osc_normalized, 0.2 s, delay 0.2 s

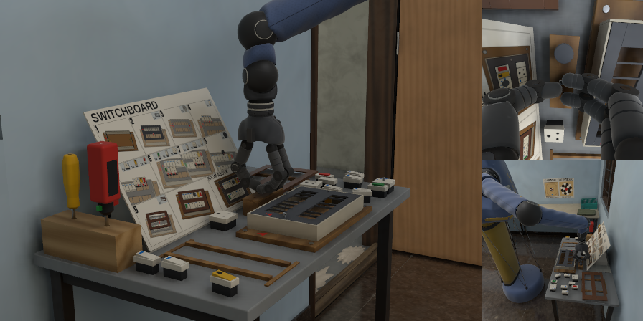R 775 -303 48, 0 1 -100, -100 9 0, 0, tips 0 -13 158, 15 9 160, -15 8 159. Camera 136 995 467, 46 -86 -23, -88 -47 -2

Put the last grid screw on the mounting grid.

[-0.071, -0.073, 0.088, 0.000, 0.000, 0.000, 0.99, 0.000, 0.000, 0.000, 0.000, 0.000, 0.000, 0.000, 0.000, 0.000]
